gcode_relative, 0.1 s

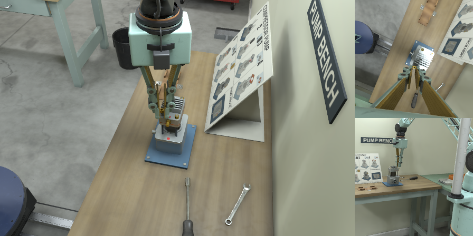R 894 125 199, 0 0 -100, 96 30 0, 9. Base. Camera 1027 -374 725, -12 67 -74, 98 20 2

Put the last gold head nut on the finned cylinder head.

G91 G1 X0.0 Y0.4 Z-1.2 A0.0 B0.0 C0.0 S7.2
